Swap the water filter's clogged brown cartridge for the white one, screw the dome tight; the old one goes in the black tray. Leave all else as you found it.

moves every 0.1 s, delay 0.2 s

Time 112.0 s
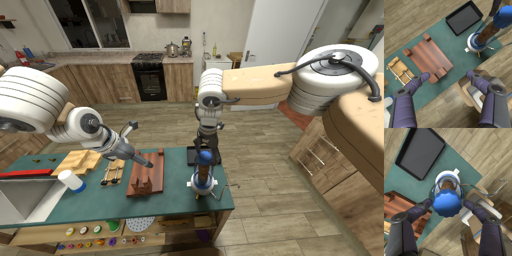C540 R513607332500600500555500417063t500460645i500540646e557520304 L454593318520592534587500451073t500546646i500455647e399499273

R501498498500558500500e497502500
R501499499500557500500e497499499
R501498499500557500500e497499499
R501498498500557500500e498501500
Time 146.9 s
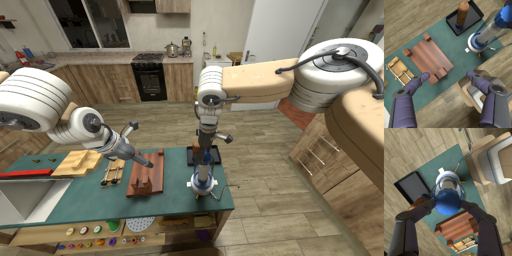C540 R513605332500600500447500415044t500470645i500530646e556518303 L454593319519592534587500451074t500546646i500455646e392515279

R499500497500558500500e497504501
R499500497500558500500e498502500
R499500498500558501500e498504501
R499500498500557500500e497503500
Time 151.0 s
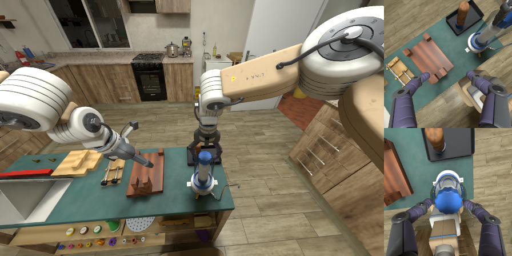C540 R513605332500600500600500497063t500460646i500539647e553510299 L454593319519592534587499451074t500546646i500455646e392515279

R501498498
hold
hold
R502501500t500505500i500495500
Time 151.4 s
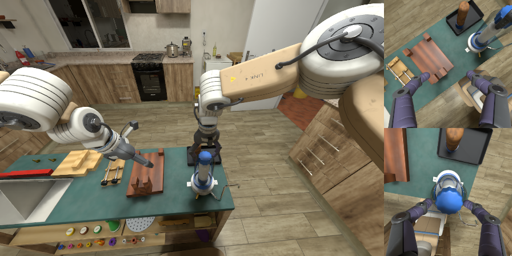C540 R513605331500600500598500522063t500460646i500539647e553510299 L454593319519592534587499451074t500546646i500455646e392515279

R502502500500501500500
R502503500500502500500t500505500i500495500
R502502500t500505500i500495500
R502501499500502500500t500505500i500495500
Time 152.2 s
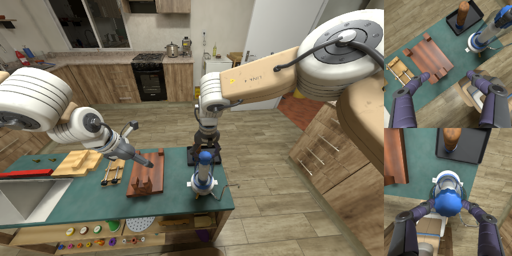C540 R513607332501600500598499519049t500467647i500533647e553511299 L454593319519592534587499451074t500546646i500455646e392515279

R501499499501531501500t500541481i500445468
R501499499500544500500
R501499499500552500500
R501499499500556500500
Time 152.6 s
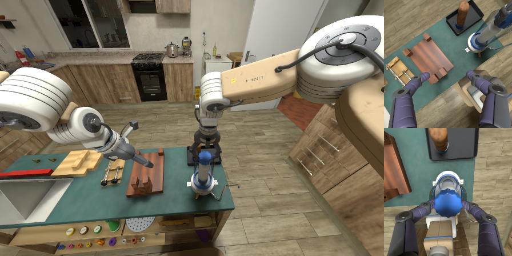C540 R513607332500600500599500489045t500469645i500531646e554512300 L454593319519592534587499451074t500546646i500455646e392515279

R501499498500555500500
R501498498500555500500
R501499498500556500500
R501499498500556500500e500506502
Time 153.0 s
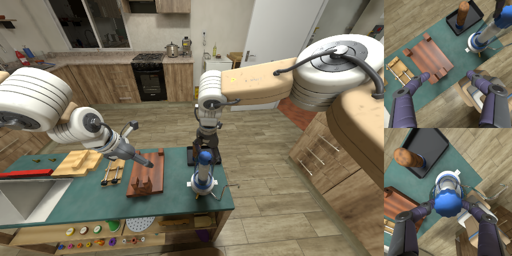C540 R513607332500600500562500422045t500470645i500531646e556517302 L454593319519592534587499451074t500546646i500455646e392515279

R501499498500557500500e498502500
R501499498500555500500
R501499498500557500500e498502500
R501499499500556500500
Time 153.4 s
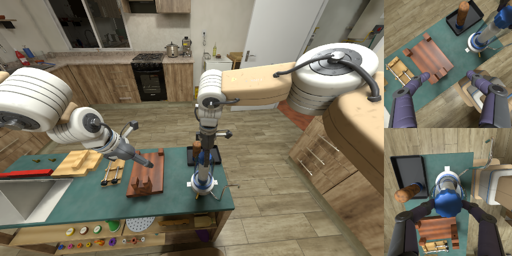C540 R513607332500600500488500401045t500470645i500531646e556519303 L454593319519592534587499451074t500546646i500455646e392515279

R501499498501556500500e497500500
R501499498500556500500e497498499
R501499499500557500500
R501499499500557500500e497502500
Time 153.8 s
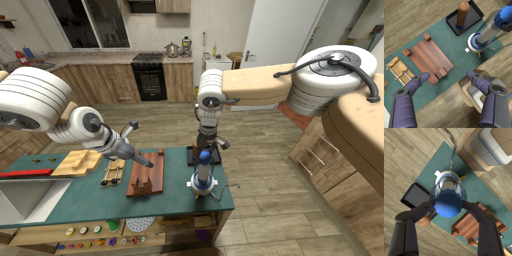C540 R513607332500600500421500439045t500470645i500531646e557520304 L454593319519592534587500451074t500546646i500455646e392515279

R501499499500557500500e497501500
R501499499500556500500e496501500
R500499499500557500500e497501500
R501499499500556500500e497501500
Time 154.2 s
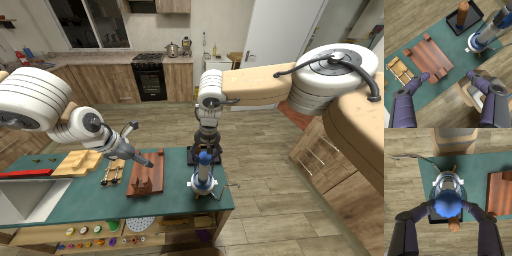C540 R513607332500600500401500514045t500470645i500531646e557520304 L454593319519592534587500451074t500546646i500455646e392515279

R501499499500555499500e497502500
R501499499500547500500
R501499499501537500500e498504501
R501498499500521500500
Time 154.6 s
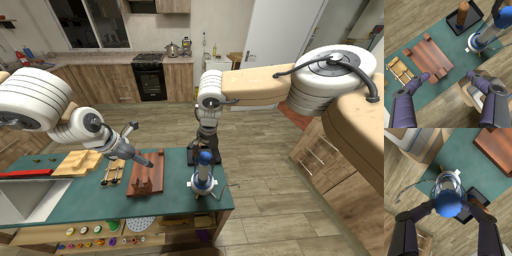C540 R513607332500600500440500580045t500470645i500531646e557520304 L454593319519592534587500451074t500546646i500455646e392515279

hold
hold
hold
Rt500521493i500468489
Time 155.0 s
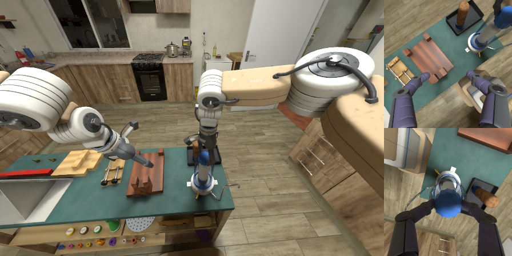C540 R513607332500600500462500593045t500470645i500531646e557521304 L454593319519592534587499451074t500546646i500455646e392515279

R501499499500499500500t500499500i500499500
R501499499500498500500t500498500i500502500
R501499499500495500500t500497500i500504500
R501499498500483500500t500494500i500508500
R501499498500469500500t500493500
R501499498500455500500t500494501
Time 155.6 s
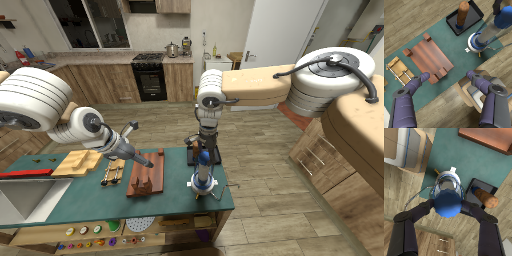C540 R513607332500600500459500591051t500466645i500533646e557521304 L454593319519592534587499451074t500546646i500455646e392515279

R501499499500447500500t500498501e494489495
R502498499500445500500
R502498498500443500500
R501499498500444500500
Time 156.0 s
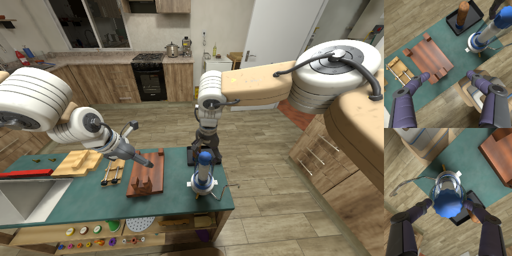C540 R513607332500600500416500555064t500459646i500539646e556518303 L454593319519592534587499451074t500546646i500455646e392515279

R501499499500444500500
R501499499500443500500
R501498499500443500500e497499499
R501499498500443500500
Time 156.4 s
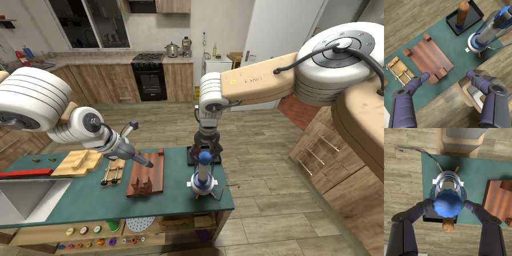C540 R513607332500600500402500478063t500460646i500540646e554513301 L454593319519592534587499451074t500546646i500455646e392515279

R501499499500444500500e498501500
R502499499500443500500e499501500
R501499499500444500500e499503501
R501499498500444500500
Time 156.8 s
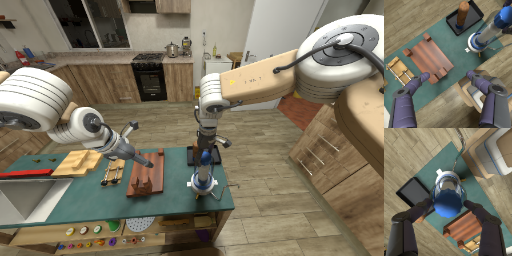C540 R513607332500600500449500414063t500460646i500540646e553512300 L454593319519592534587499451074t500546646i500455646e392515279

R501499498500443500500e498501500
R501498499500443500500e500503501
R501499499500443500500e500505502
R501499499500443500500
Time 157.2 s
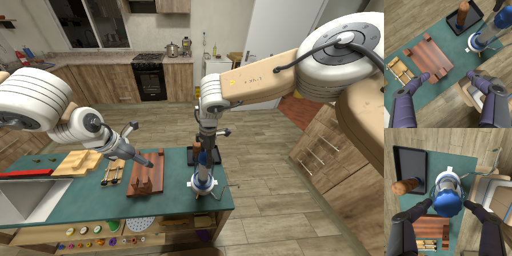C540 R513607332501600500526500403063t500460646i500540646e553512300 L454593319519592534587499451074t500546646i500455646e392515279

R501499498500443500500e498501500
R501498498500444500500e500503501
R501499499500444500500e500504502
R501499499500452500500
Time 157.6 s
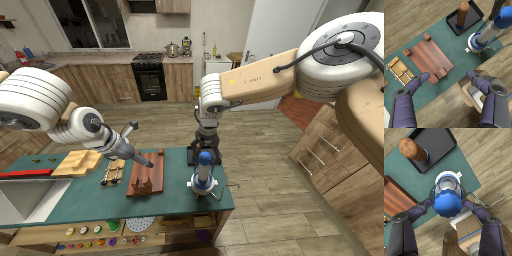C540 R513607332501600500587500452063t500460646i500540646e553512300 L454593319519592534587499451074t500546646i500455646e392515279

R501499499500463500500
R501498498500479500500
R501498499
hold
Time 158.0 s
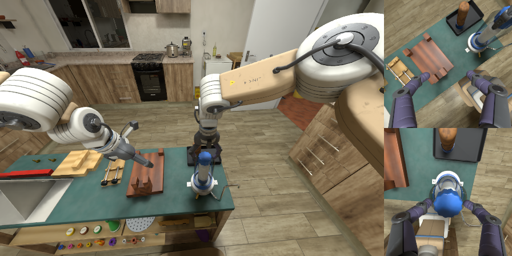C540 R513608332500600500598499517063t500460646i500540646e553511300 L454594319519592534587499451074t500546646i500455646e392515279

hold
Rt500505500i500495501
R502499499500501500500
Rt500505500i500495500
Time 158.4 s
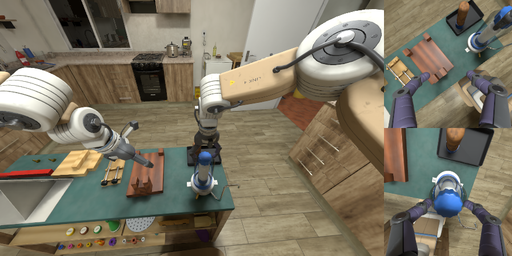C540 R513607332500600500597499524063t500460646i500540646e553511299 L454594319519592534587499451074t500546646i500455646e392515279

R502498499500502500500t500505500i500495500
Rt500505500i500495500
R501499499500502501500t500501500i500495500
R501499499500502500500i500495500
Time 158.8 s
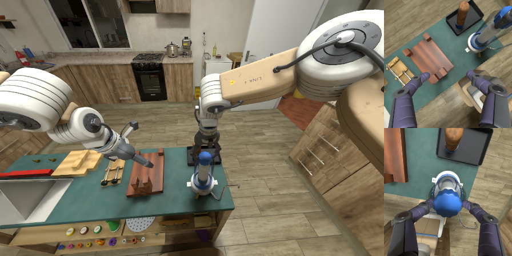C540 R513607332501600500597499522052t500466646i500534647e553511299 L454594319519592534587499451074t500546646i500455646e392515279

R502499498500504500500t500516496i500478494
R501499498500517500500t500532489i500459482
R501499498500532500500t500543480i500446468
R501499499500546500500t500541481
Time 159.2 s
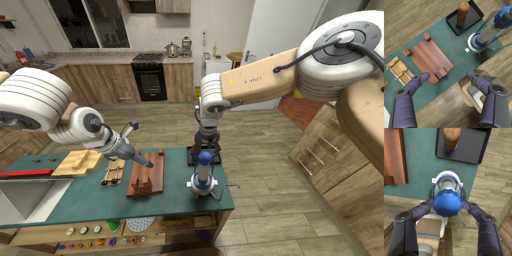C540 R513607332500600500599500517047t500467646i500530647e553511299 L454594319519592534587499451074t500546646i500455646e392515279

R501498499500553500500t500541480i500446467
R502498499500556500500
R501498499501557500500t500540481
R501498499501558500500
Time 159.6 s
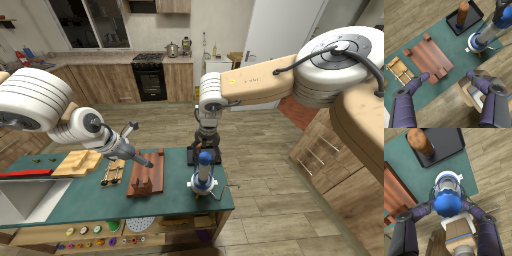C540 R513608332500600500588499453045t500469645i500530646e555515301 L454594319519592534587499451074t500546646i500455646e392515279

R501498499501557500500
R501498499500557500500e501508502
R501498499500557501500e500503501
R501498499501557500500e500501500
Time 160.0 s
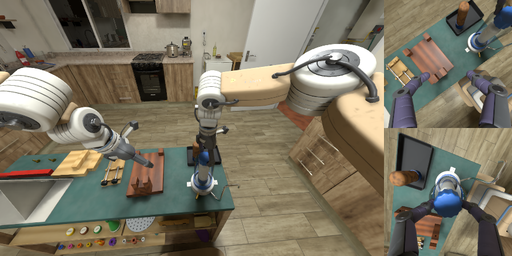C540 R513608332501600500526500403045t500469645i500531646e556520303 L454593319519592534587499451074t500546646i500455646e392515279

R501498499501557500500e498500500
R501498499501558500500e499498499
R501498499501558500500e498501500
R501498499500557500500e498502500
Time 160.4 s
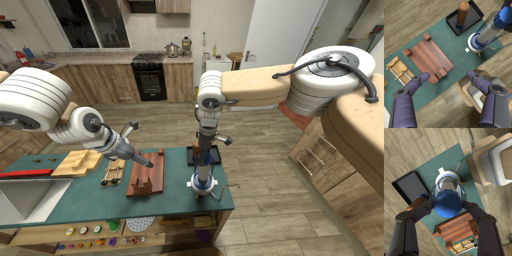C540 R513608332500600500448500415045t500469645i500531646e556520304 L454593319519592534587499451074t500546646i500455646e392515279

R501498499500558500500e497499499
R501498499501557500500
R501498499501557499500e497502500
R502498500500557500500e496498499
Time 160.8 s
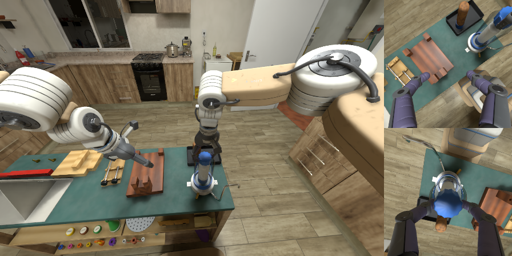C540 R513608332500600500402500480045t500469645i500531646e557520304 L454593319519592534587499451074t500546646i500455646e392515279

R502498500500558500500
R502498499500558500500e497501500
R502498499500556499500
R502498499500548499500e496503500
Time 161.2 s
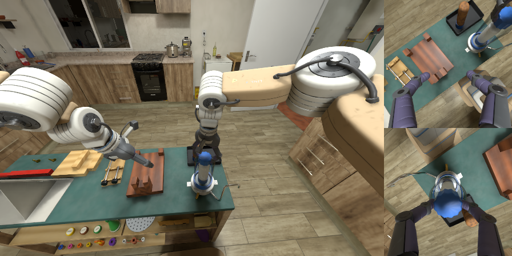C540 R513608332500600500418500558045t500469645i500530646e557521304 L454593319519592534587499451074t500546646i500455646e392515279

R502498499500537500500e497501500
R502498499500522500500
R502498499500509500500
hold
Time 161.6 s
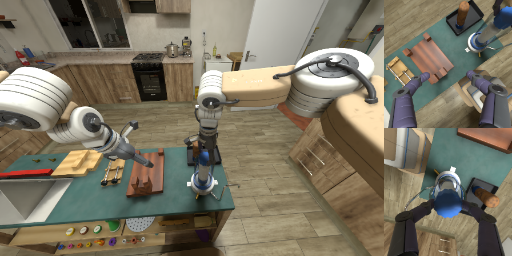C540 R513608332500600500467500594045t500469645i500530646e557521304 L454593319519592534587499451074t500546646i500455646e392515279

hold
Rt500532488i500455479
R502499499500498500500t500511497i500483496
Rt500499500i500501500
R502499499499495500500t500497500i500503500
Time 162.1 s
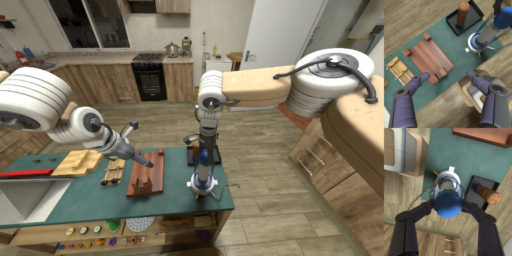C540 R513608332500600501470499596045t500469645i500530646e557521304 L454593319519592534587499451074t500546646i500455646e392515279

R502499499499483499500t500496500i500505500
R502499499500468500500t500492500i500508500e494493497
R501499498500454500500
R501499498500447500500t500496500i500504500
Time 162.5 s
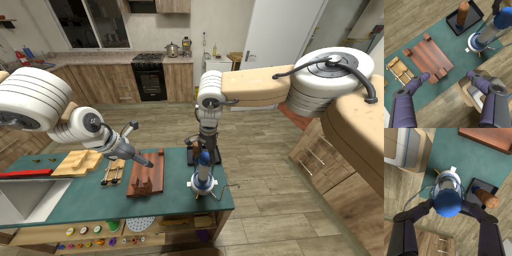C540 R513608332500600500455500589053t500464645i500534646e557521304 L454593319519592534587499451074t500546646i500455646e392515279

R501499498500443500500
R501499498500443500500t500501500e494489495
R501499499500443500500
R501498499500443500500
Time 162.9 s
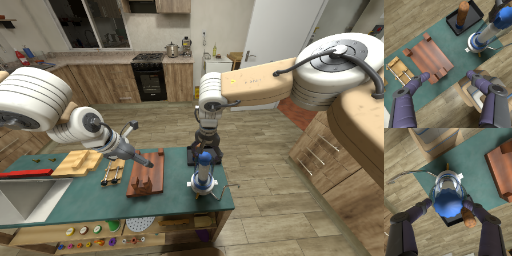C540 R513608332500600500406500535064t500459646i500539646e555517302 L454593319519592534587499451074t500546646i500455646e392515279

R501499498499442500500e496497497
R501499499500444500500e498502500
R501499499500443500500e500503501
R501498499500444500500e500502501
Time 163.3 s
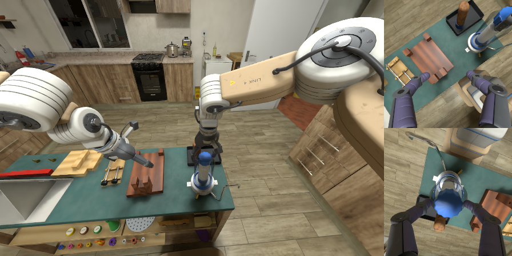C540 R513608332501600500411500455063t500460646i500539646e553513300 L454593319519592534587499451074t500546646i500455646e392515279

R502499498500442500500
R501499498500443500500e499501500
R501499498500442500500e499503501
R501499499500443500500e499504501
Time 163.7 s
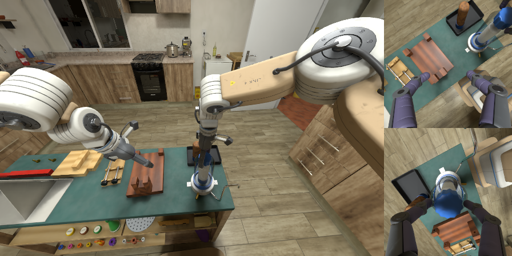C540 R513608332500600500470500405063t500460646i500539646e554513300 L454594319519592534587499451074t500546646i500455646e392515279

R501499499500443500500
R501498499500443500500e498501500
R501498498500442500500e499502501
R501499499500444500500e499502501
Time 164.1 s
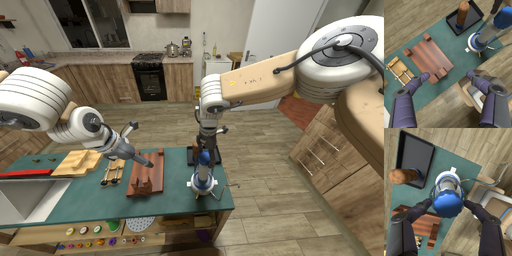C540 R513608332500600500549500413063t500460646i500539646e553512300 L454593319519592534587499451074t500546646i500455646e392515279

R501499499500444500500e498501500
R501499499500444500500e499502500
R501499498500443500500e499503501
R501498498500445500500
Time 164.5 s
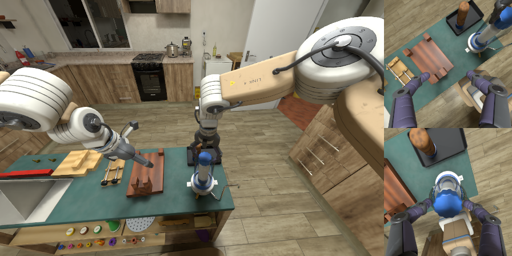C540 R513608332500600500597500476063t500460646i500539646e553512300 L454593319519592534587499451074t500546646i500455646e392515279

R501498499500451500500e499502501
R502499499500462500500
R502499499500479500500
hold
